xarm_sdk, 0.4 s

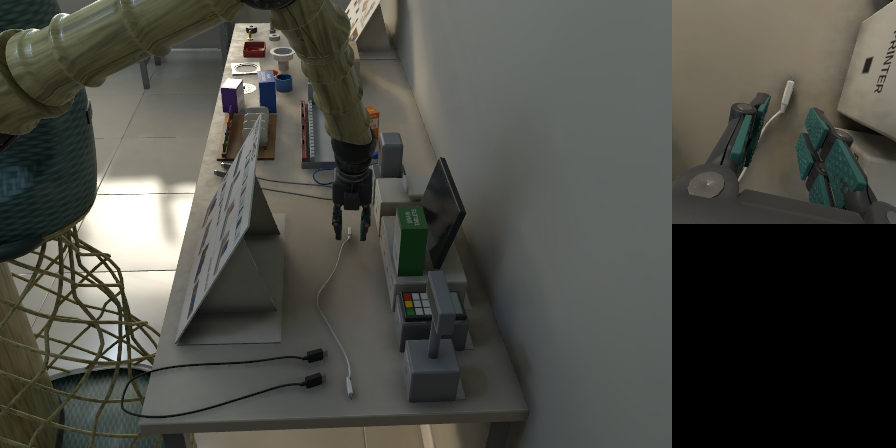R 702 -129 47, 4 15 -99, 96 -28 0, 40. Base. Camera 393 -1217 853, 20 79 -58, 97 -24 1
arm.set_servo_cartesian([702.0, -129.3, 46.9, 180.0, -8.8, 73.9])
arm.set_gripper_position(307)
base.move(0.0, 0.0, 0.0)

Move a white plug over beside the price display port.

arm.set_servo_cartesian([699.9, -126.9, 23.3, 179.9, -8.8, 73.9])
arm.set_gripper_position(304)
